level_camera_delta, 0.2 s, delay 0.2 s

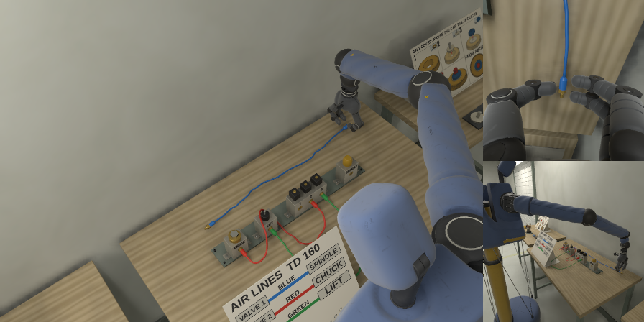R 282 1647 1459, -1 100 0, -66 0 75, 22, tips 0 -23 159, 15 22 160, -15 22 160. Base. Camera 1675, -7 78 62, 100 9 0

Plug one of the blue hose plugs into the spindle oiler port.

R499512501500500500501t500500500i500500500m500500500 B500500500
